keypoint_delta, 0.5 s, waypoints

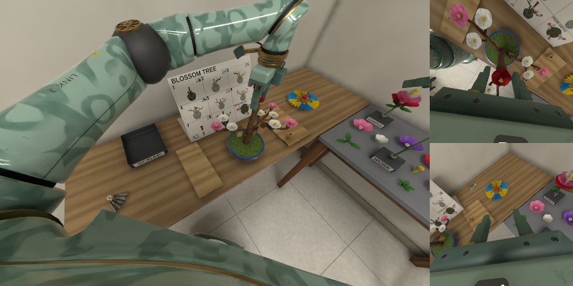R 582 233 373, -1 66 75, 100 1 0, 49. L 140 298 378, 0 100 -1, 61 1 79, 46. Base. Head 14 54. Camera 582, 0 81 58, 100 0 0

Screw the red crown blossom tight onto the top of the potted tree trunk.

R500500500 L500501500435499509567500492 B500500500
